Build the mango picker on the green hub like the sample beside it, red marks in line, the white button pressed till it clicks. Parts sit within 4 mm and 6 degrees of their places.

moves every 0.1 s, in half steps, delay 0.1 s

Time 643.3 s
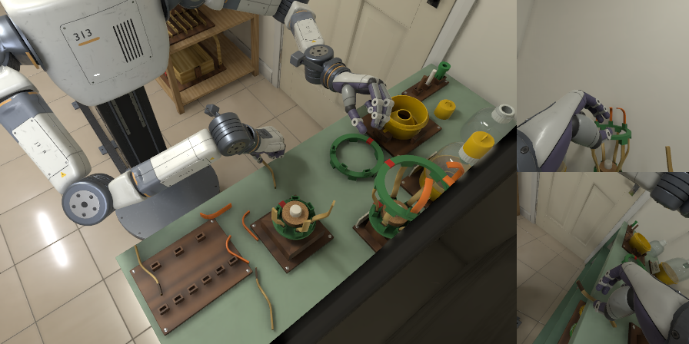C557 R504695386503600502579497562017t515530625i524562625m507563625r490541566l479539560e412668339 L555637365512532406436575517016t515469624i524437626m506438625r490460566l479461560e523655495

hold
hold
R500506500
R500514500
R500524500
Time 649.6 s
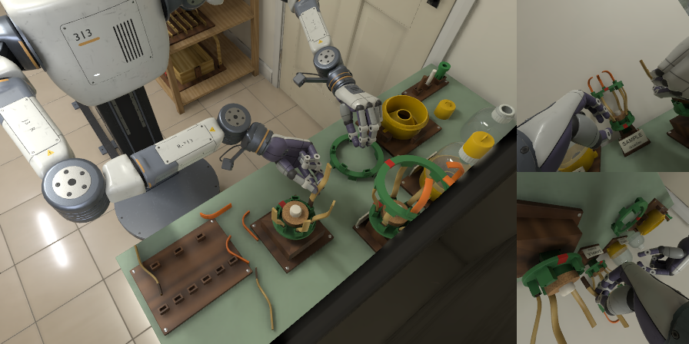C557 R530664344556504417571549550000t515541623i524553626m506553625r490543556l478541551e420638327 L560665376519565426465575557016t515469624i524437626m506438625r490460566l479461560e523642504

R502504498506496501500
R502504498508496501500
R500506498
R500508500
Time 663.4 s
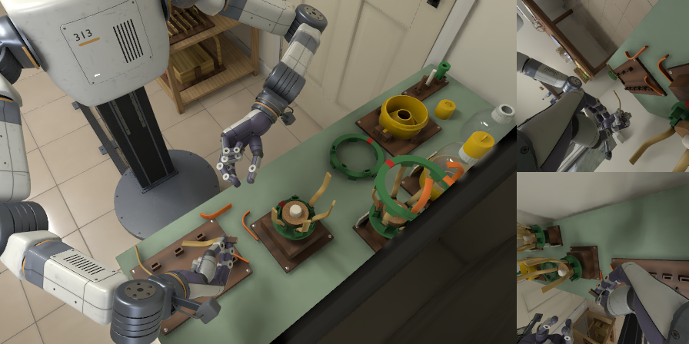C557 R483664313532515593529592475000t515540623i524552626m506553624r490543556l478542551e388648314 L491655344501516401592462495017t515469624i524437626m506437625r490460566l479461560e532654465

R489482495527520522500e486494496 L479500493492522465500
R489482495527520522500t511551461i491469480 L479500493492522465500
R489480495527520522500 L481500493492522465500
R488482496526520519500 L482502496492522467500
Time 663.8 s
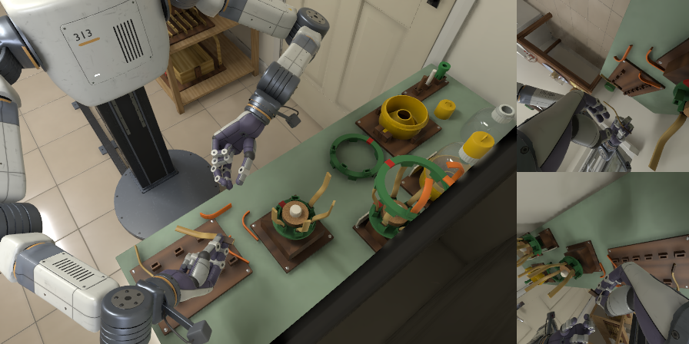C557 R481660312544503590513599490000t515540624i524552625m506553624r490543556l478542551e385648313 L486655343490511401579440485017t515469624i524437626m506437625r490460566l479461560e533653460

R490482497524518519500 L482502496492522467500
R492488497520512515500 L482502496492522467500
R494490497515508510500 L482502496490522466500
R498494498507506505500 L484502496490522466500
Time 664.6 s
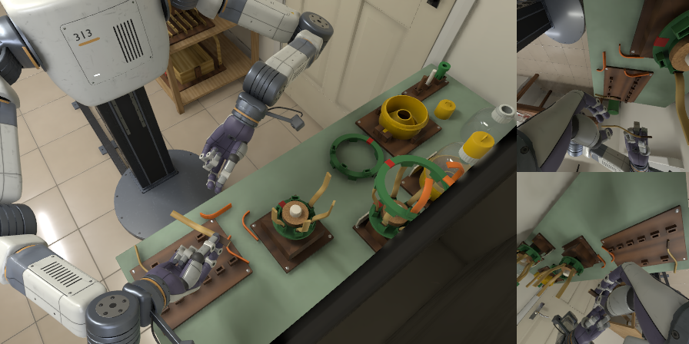C557 R480656311554496584501600504000t515540624i524552625m506553624r490543556l478542551e383648313 L479656342464510407537410476017t515469624i524437626m506437625r490460566l479461560e534650451

L488502496494524467500
L488502496494522467500
L486502496494522469500
L485502490494520471500
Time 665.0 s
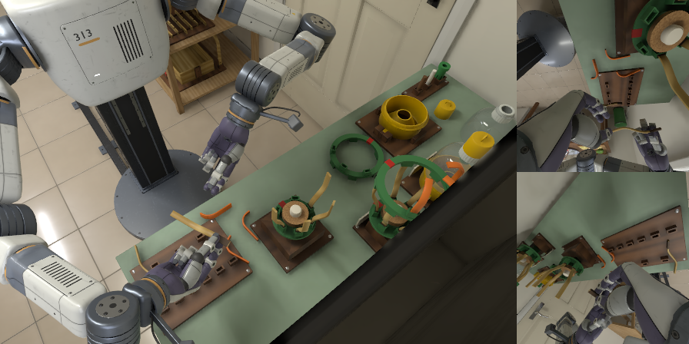C557 R480656311554496584501600504000t515540624i524552625m506553624r490543556l478542551e383648313 L476656341454515413515404476017t515469624i524437626m506437625r490460566l479461560e535648447

L482504482495518477500
L478508471496512483500
R500500500 L476508467497506490500
L478508467
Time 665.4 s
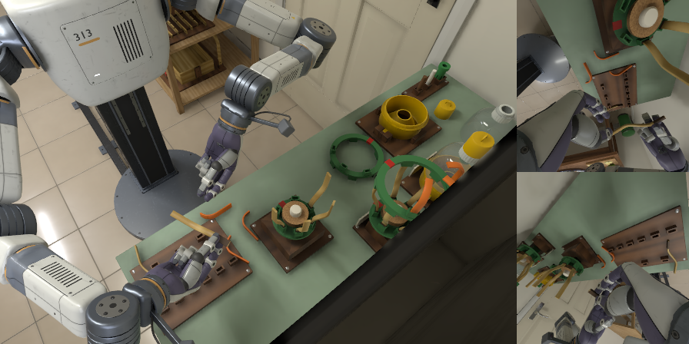C557 R480656311554496584501600504000t515540624i524552625m506553624r490543556l478542551e383648313 L472658337447519417498402479017t515469624i524437626m506437625r490460566l479461560e534647440

L483506476500502498500
L490504485
L497502494500500500500
L498500498
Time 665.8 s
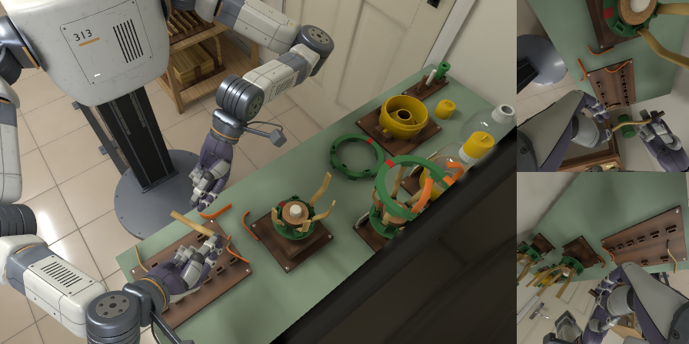C557 R480656311554496584501600504000t515540624i524552625m506553624r490543556l478542551e383648313 L469659333446520418496402479017t515469624i524437626m506437625r490460566l479461560e532648434

hold
hold
L495500493500498500500
Rt510551462 L490500487500496500500
L482502480500494500500
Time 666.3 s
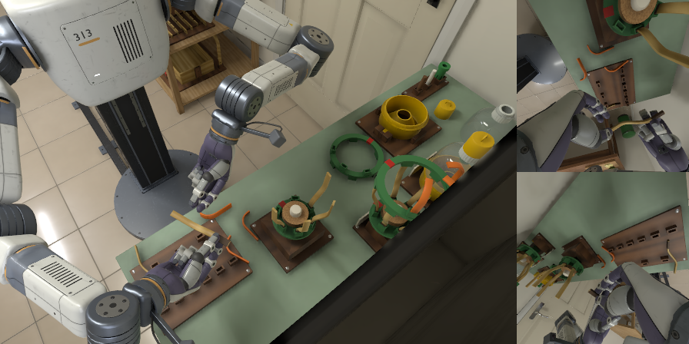C557 R480656311554496584501600504000t515540624i524552625m506553624r490543556l478542551e383648313 L468659332447519417497402479017t515469624i524437626m506437625r490460566l479461560e531648432

L479504475500494500500
L479506473
L483506476
L488504480
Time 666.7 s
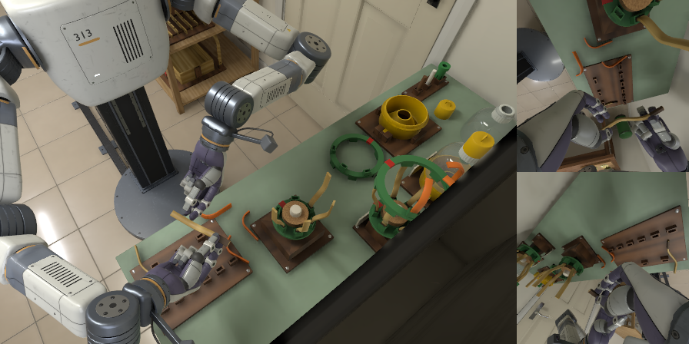C557 R480656311554496584501600504000t515540624i524552625m506553624r490543556l478542551e383648313 L465660327450520416497402479017t515469624i524437626m506437625r490460566l479461560e529649426

L492502487
L497502494
hold
hold
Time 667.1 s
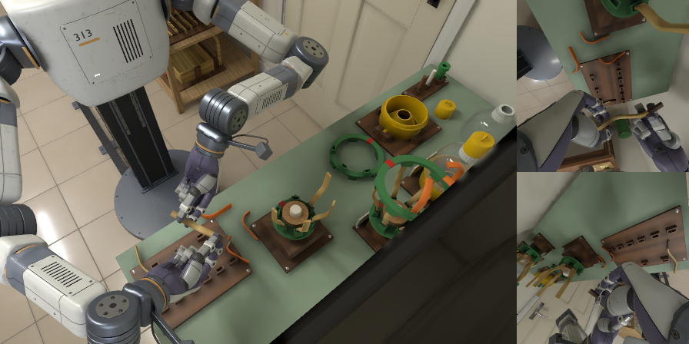C557 R480656311554496584501600504000t515540624i524552625m506553624r490543556l478542551e383648313 L463660325450519416497402479017t515469624i524437626m506437625r490460566l479461560e528650425

Lt500495500i500506500m500505500
hold
Lt500495500i500507500m500505500
Lt500495500i500507499m500505500
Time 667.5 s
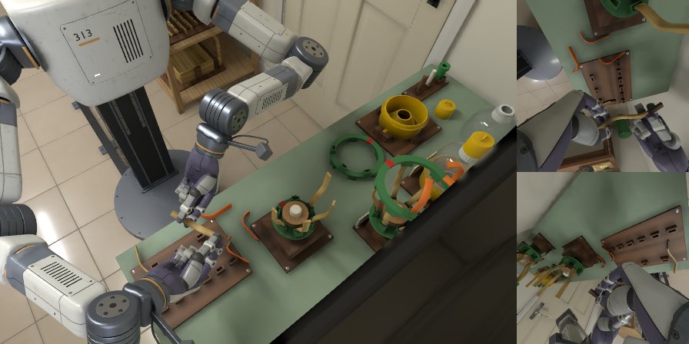C557 R480656311554496584501600504000t515540624i524552625m506553624r490543556l478542551e383648313 L463660325450519416497402479008t515465625i524442626m506441625r490460566l479461560e528650425

Lt500495500i500507499m500505500
Lt500495500m500505500
Lt500500499i499501500m500505500
Lt502477490i496511495m499509495r500500498l500500499
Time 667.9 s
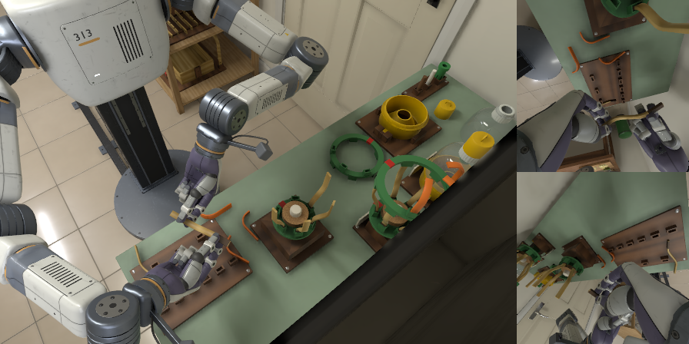C557 R480656311554496584501600504000t515540624i524552625m506553624r490543556l478542551e383648313 L463660325450519416497402479001t515463625i525446626m506446626r490460566l479461560e528650425

Lt506457473i494522488m498518487r500500497l500500497
Lt510446458i492530482m497525481
Lt510448459i493529482r500500497l501500497
Lt510449460r500500497l501499498
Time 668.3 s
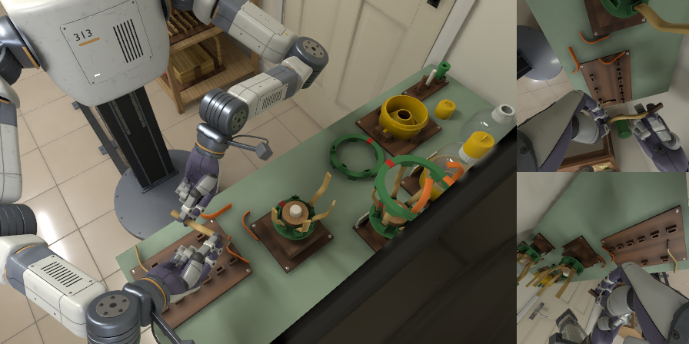C557 R480656311554496584501600504000t515540624i524552625m506553624r490543556l478542551e383648313 L463660325450520416497402479000t515459623i524447625m506447624r490460563l479461557e528650425

Ll501499498
Lr500500497l500500498
hold
Lr500499497l500500498
Rt505530486i495483492m499486492
Rt499500500i500499500m500499500
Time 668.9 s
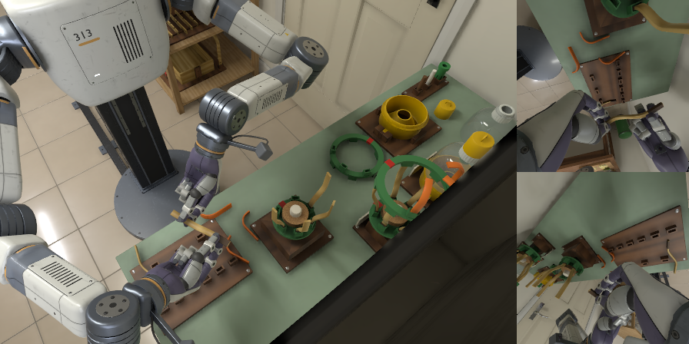C557 R480656311554496584501600504000t515539624i524552625m506553624r490543556l478542551e383648313 L463660325450520416497402479000t516459623i524447625m506447624r490460559l479460553e528650425

Rt500498500i500502500m500502500 Lr500499498l500499498
Rt500497500i499504500m500504500
Rt500494500i499511500m500509500r500499502l500499501
Rt500493500i499511499m500509500r500496504l500499503 Lr500499499l500499499
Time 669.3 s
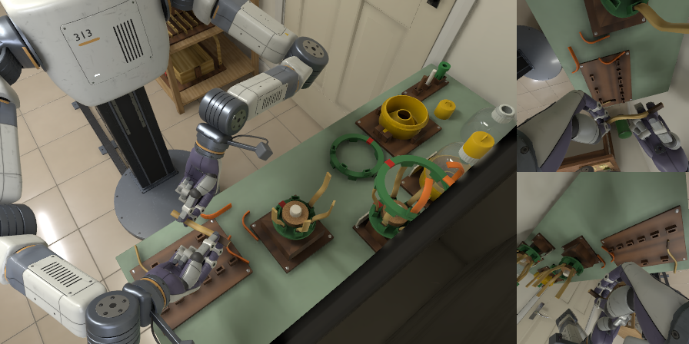C557 R480656311554496584501600504005t515536624i525555626m506556625r490543556l478542551e383648313 L463660325450519416497402479000t516459623i524447625m506447624r490459557l478459551e528650425

Rt500495500i499508500m500506501r500499505
Rt500498500i500502500r500499503l501498506
Rr500500506 Lt509450461r499499499
Rt500501500l500500503
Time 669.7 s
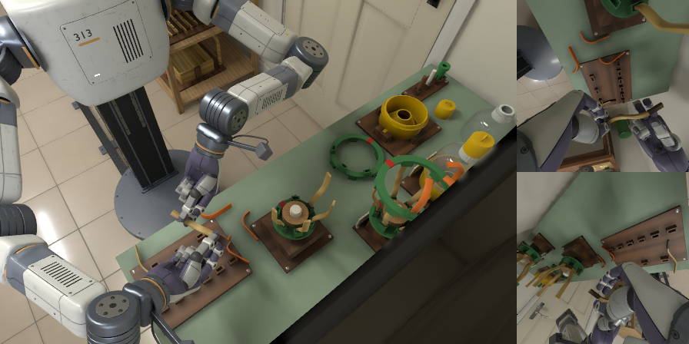C557 R480656311554496584501600504018t515530624i524564625m506563626r490541561l479539557e383648313 L463660325450519416497402479000t516459623i524447625m506447624r490458556l478458551e528650425

Ri500499500r500499505l500500502
Rr500500502l500500502
R497500496
R493500489
R487500478 L502498502
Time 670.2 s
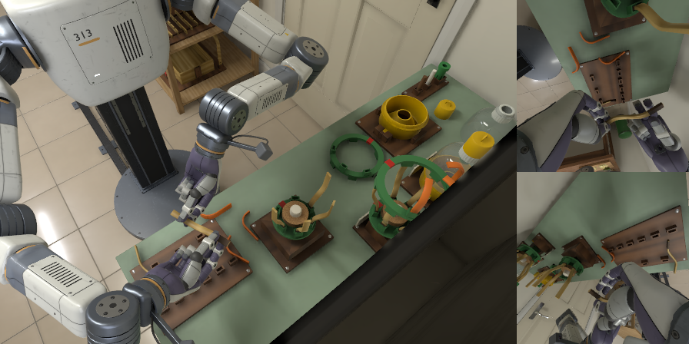C557 R479656311553496584501600504017t515531624i524563625m506563626r490540566l478539559e383648313 L463660325450519416497402479000t515459623i524447625m506447624r490457556l478458551e528650425

R480500467 L503498506
R475502460494498499500 L508496513502498502500
R475502460488494496500 L514496518503498506500
R482500469481492493500 L520496521507496511500
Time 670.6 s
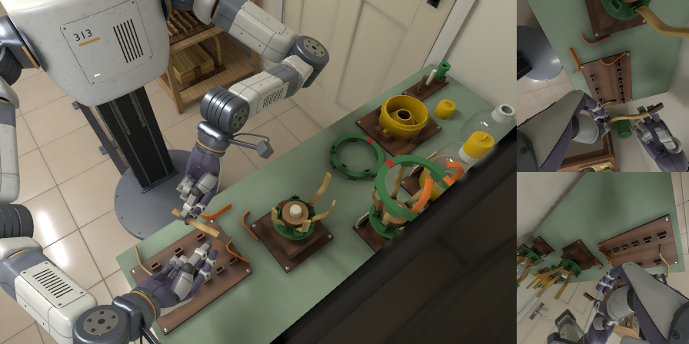C557 R476656305553497585501600503017t515531624i524563625m506563626r490540566l478539560e383646312 L464660326450520416498402479000t515459623i524447625m506447624r490457556l478458551e528649426

R490496481475490493500 L525498523510496517500
R497496492469488490500 L527498522515494526500
R500494498465486488500 L530498518516492532500
R500496500465486488500 L530498514518490535500
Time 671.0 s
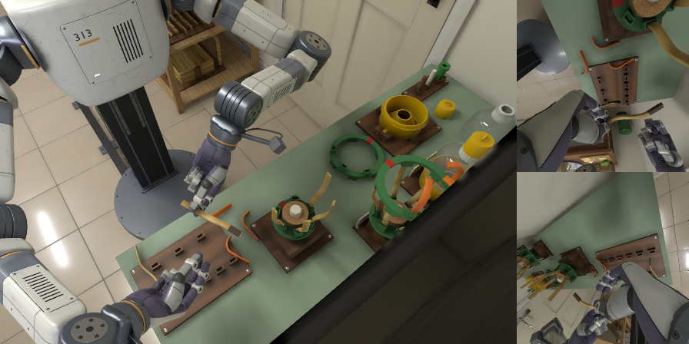C557 R473657301547508588507599487017t515531624i524563625m506563626r490540566l478539560e382643310 L469659330450519415510404472000t515459623i524447625m506447624r490457556l478458551e530650432

R500496502469488490500 L531496512518490535500
R502498500475490493500 L530494514518490537500
R502498500482494496500 L528492514518490537500
R502498500490496497500 L531492512516490536500
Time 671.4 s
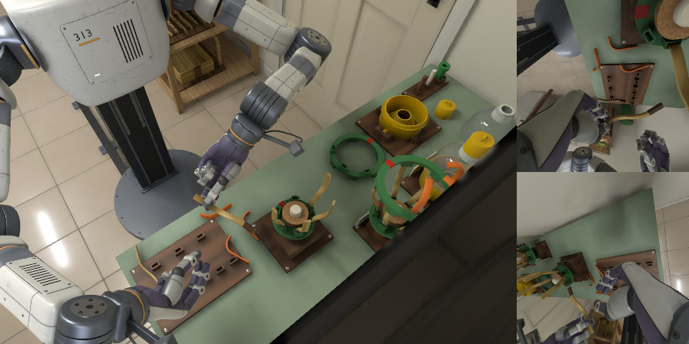C557 R473656301541524588516593468017t515531624i524563625m506563626r490540566l478539560e380642310 L475658333452518414534414463000t515459623i524447625m506447624r490457556l478458551e531652437

L531490510514490536500
L531488510513490538500
L533486512513490538500
L535486512513490538500
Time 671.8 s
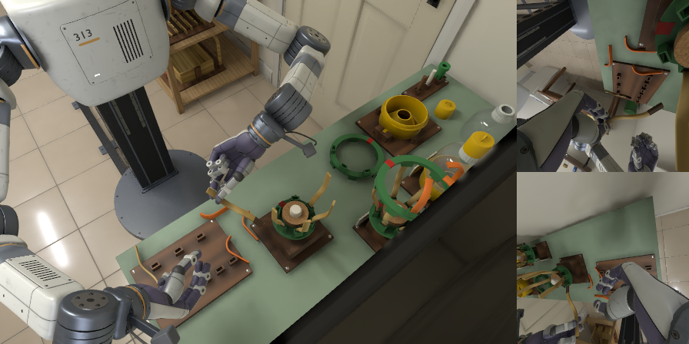C557 R473656301540527588518592464017t515531624i524563625m506563626r490540566l478539560e380641310 L481656335454515413557430457000t515459623i524447625m506447624r490457556l478458551e531654442

L535484511511488538500
L535484509509488537500
L537484509509488537500
L537482511509490537500
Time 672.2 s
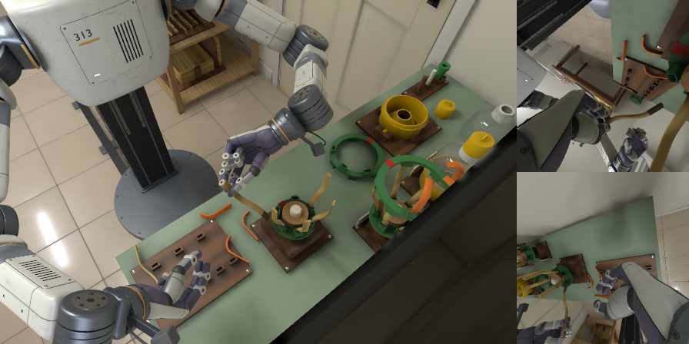C557 R473656301540527588518592464017t515531624i524563625m506563626r490540566l478539560e380641310 L489652338458510410578454458000t515459623i524447625m506447624r490457556l478458551e531657448

L539480511507490539500
L541480509507490539500
L543480510507488537500t508450462r500499500
L541484509506488535500
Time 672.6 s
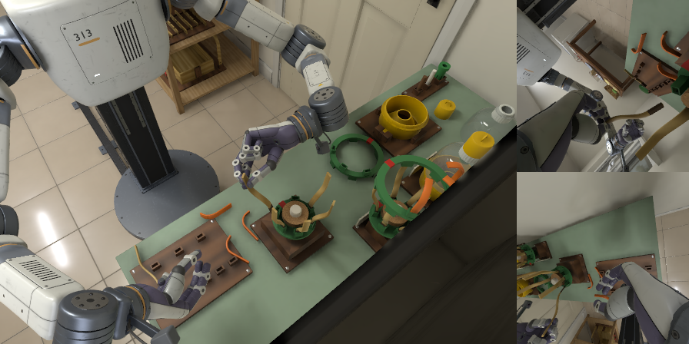C557 R473656301540527588518592464017t515531624i524563625m506563626r490540566l478539560e380641310 L497648340462505408590479462000t515459623i524447625m506447624r490457556l478458551e530659452

L537492509504490531500
L528504506503494525500
L518512504502496516500
L510518501501498510500
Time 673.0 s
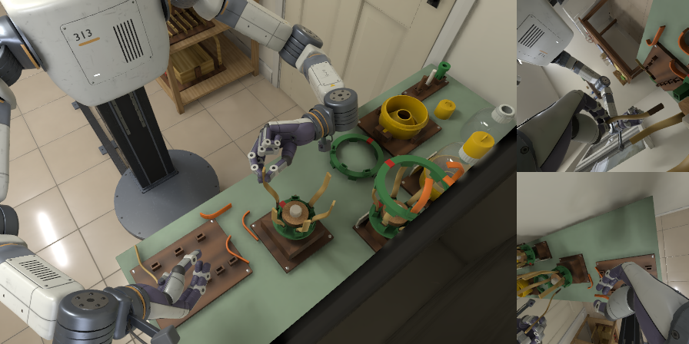C557 R473656301540527588518592464017t515531624i524563625m506563626r490540566l478539560e380641310 L504647341467501406594498467000t515459623i524448625m506447624r490457556l478458551e528662455

L504516501499498504500
L500512500
hold
hold
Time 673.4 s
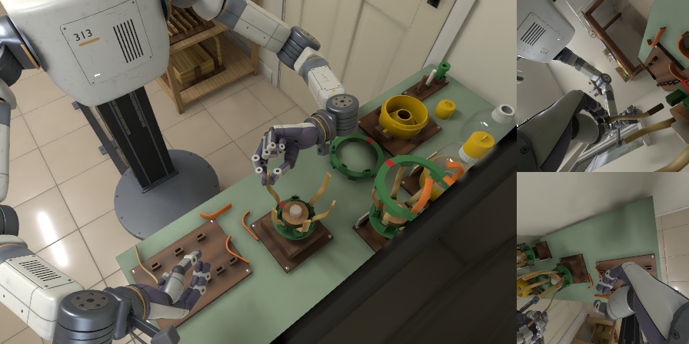C557 R473656301540527588518592464017t515531624i524563625m506563626r490540566l478539560e380641310 L505650341468500405595501468000t515459623i524448625m506447624r490457556l478458551e527664455

hold
hold
L500500500502500498500
L500502500
L500504498502502498500
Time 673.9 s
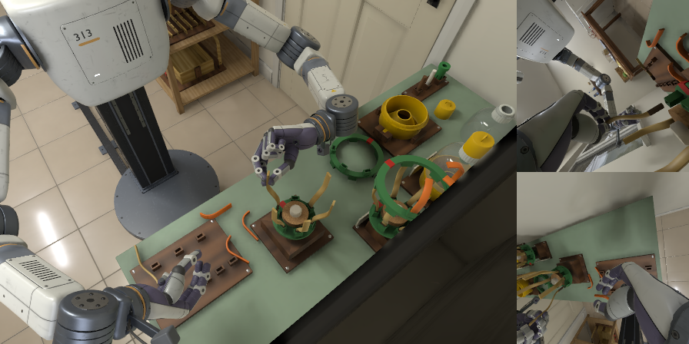C557 R473656301540527588518592464017t515531624i524563625m506563626r490540566l478539560e380641310 L505650341468501405595500468000t515459623i524448625m506447624r490457556l478458551e528663455

L500508498504502499500
L500508498
L500508500502500498500i492530481
L500508500
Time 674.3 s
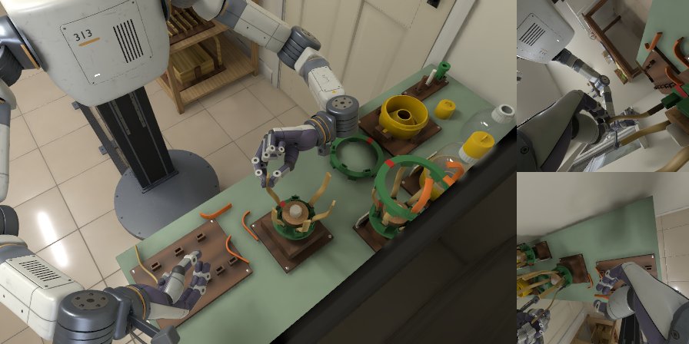C557 R473656301540527588518592464017t515531624i524563625m506563626r490540566l478539560e380641310 L505652341467503406594500467000t515459623i524448625m506447624r490457556l478458551e528663455

L500510500
L500510500
L500500500
hold
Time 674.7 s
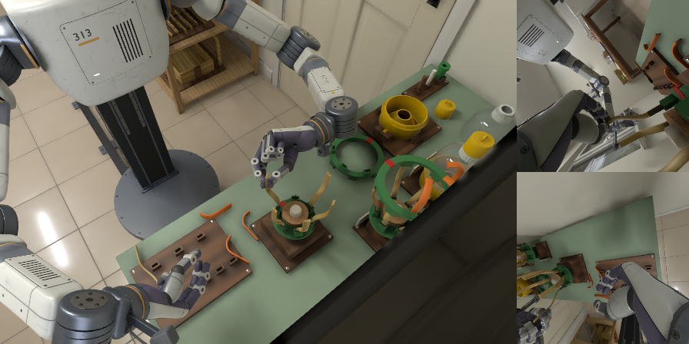C557 R473656301540527588518592464017t515531624i524563625m506563626r490540566l478539560e380641310 L504652341467503406594500467000t514459623i523448625m506447624r490457556l478458551e528663455

hold
hold
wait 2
L502496500
L500492500
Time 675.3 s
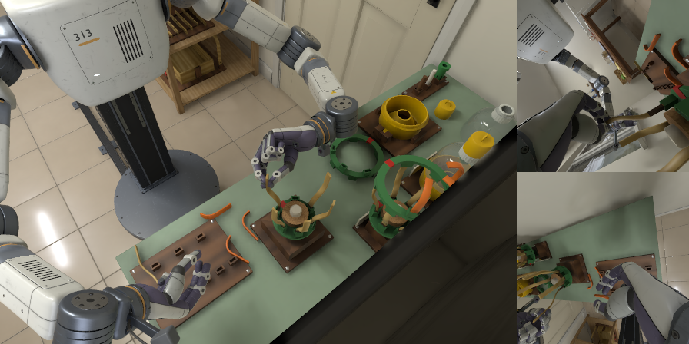C557 R473656301540527588518592464017t515531624i524563625m506563626r490540566l478539560e380641310 L505652341467504406594500467000t515459623i523448625m506447624r490457556l478458551e528663455

L500490500
L500490500
Lt509451463i492530481
hold
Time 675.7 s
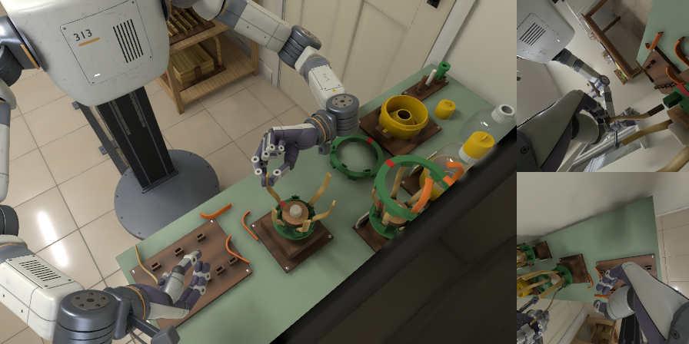C557 R473656301540527588518592464017t515531624i524563625m506563626r490540566l478539560e380641310 L505650341467504406594500467000t515459623i523448625m506447624r490457556l478458551e528662455

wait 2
L500502500
L500504500500500502500
L500506498498502504500
L500506498498502504500
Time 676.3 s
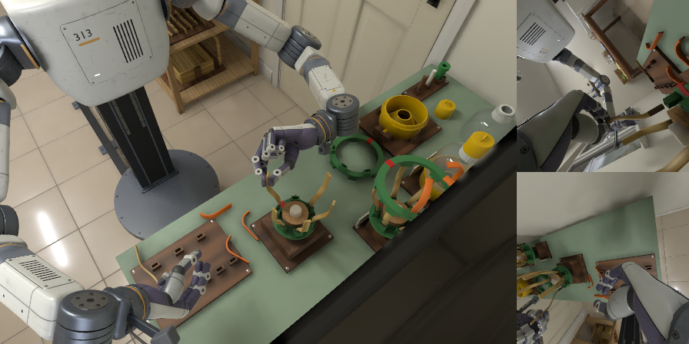C557 R473656301540527588518592464017t515531624i524563625m506563626r490540566l478539560e380641310 L505651341467503406594501467000t515459623i524448625m506447624r490457556l478458551e528663455

L500506498
L500506500498500502500
L500508500
L500510500
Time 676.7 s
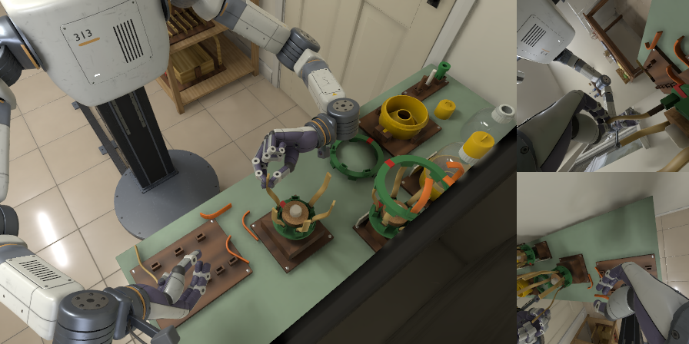C557 R473656301540527588518592464017t515531624i524563625m506563626r490540566l478539560e380641310 L505652341466501406594502466000t515459623i524448625m506447624r490457556l478458551e527664454

L500510500
L498512500
L500512500
L500512500
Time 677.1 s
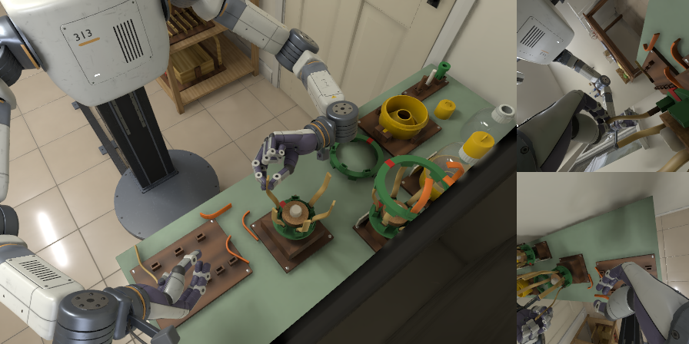C557 R473656301540527588518592464017t515531624i524563625m506563626r490540566l478539560e380641310 L505654341466501406594502466000t515459623i524448625m506447624r490457556l478458551e527665454

L500510500
L500510500
L500510500
L500512500
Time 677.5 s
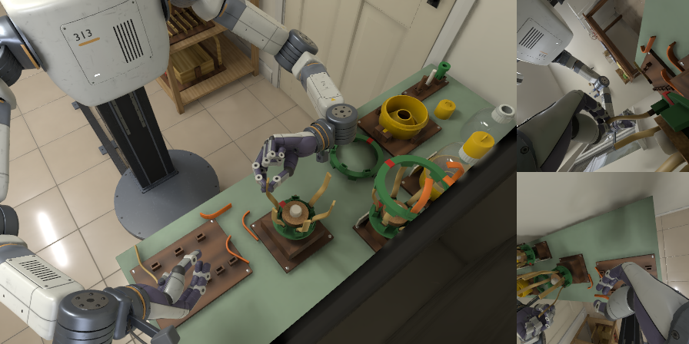C557 R473656301540527588518592464017t515531624i524563625m506563626r490540566l478539560e380641310 L505657341466501406594502466000t515459623i524448625m506447624r490457556l478458551e526666454

L500510500
L500508500
hold
hold
hold
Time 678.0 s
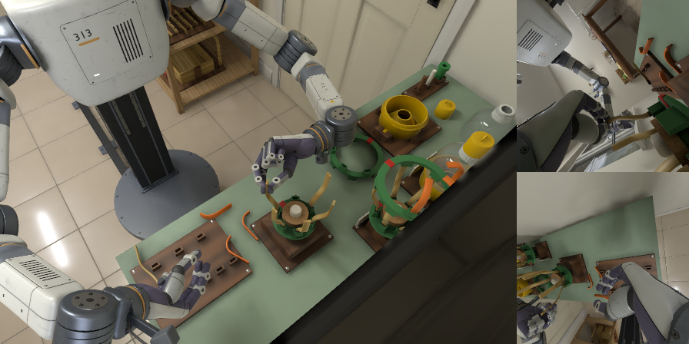C557 R473656301540527588518592464017t515531624i524563625m506563626r490540566l478539560e380641310 L505658341466500406594502466000t515459623i524448625m506447624r490457556l478458551e526666454

R498502500498496498500 Lt504471486i496516492m499514492
R496504501494492497500 Lt501500500i500501500m500501500
R491508505489488495500 Lt500502500i500498500m501498500
R487510508485482492500 Lt501503500i501496500m503496500
R481512510481476488500 Lt501507500i500491500m501492500r500501502l500501501
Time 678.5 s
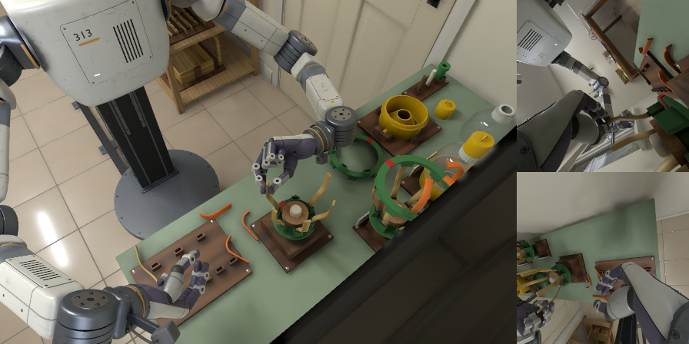C557 R472657301536529588521590462017t515531624i524563625m506563626r490540566l478539560e379642310 L505658341466501406594502466001t514462624i524446626m505446625r490457556l478458551e526666454

R479512509479472487500 L500500500t501508500i500490499m501491500r500504504l501503503
R476514511477472487500 L501500504t501505501i500494500m500495501r500501505l500501504
R476514513475470487500 L503498510m500498500r500501503l501501503
R476514513476470485500 L506494517r500499505l501501506
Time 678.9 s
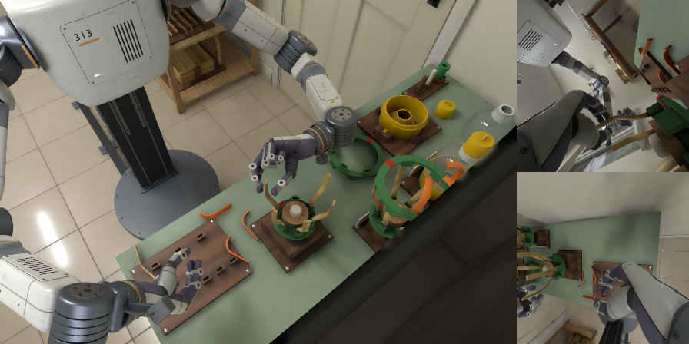C557 R467660303523539589536582455017t515531624i524563625m506563626r490540566l478539560e376643309 L505658341466501406594502466017t515469624i524437625m507437625r490460559l478460553e526666455

R478514513476470485500 L507486523i500501500
R478514513477470487500 L509480523
R476514513477470487500 L509476523r500500502
R476514513475470487500 L506476517
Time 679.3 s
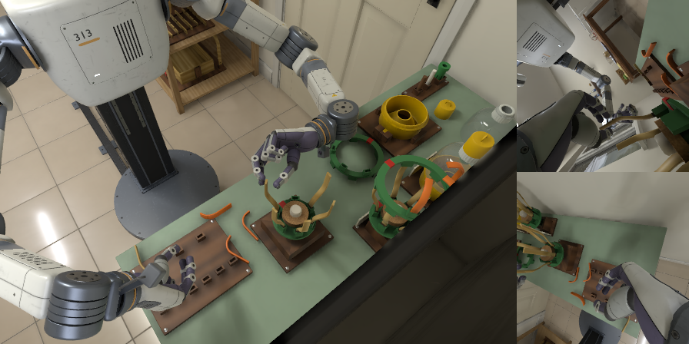C557 R462664306508554584555568451017t515531624i524563625m506563626r490540566l478539560e370645310 L506655346467501406594502467016t515469625i524438625m506437625r490459564l479461559e527664459

R476514513476472485500 L503478510r500501501
R476514515476470485500 L501486504r500501501
R476516515477470487500
R476514515477470487500
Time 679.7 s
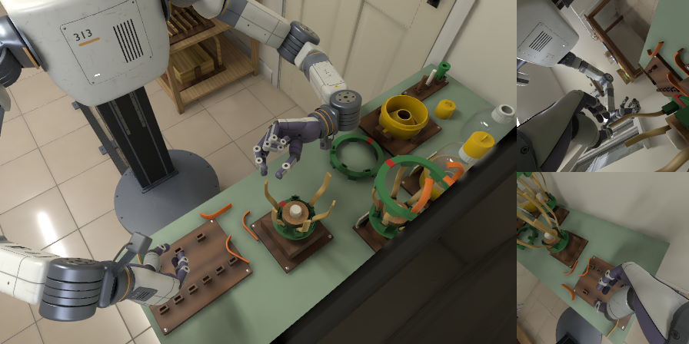C557 R457667308499565576569555453017t515531624i524563625m506563626r490540566l478539560e366646310 L507652348466501406594502466016t515469625i524438625m506437625r490459565l479461559e528663461

R476514515478472485500
R474514515478472485500
R474514515477470487500
R474514515477470487500
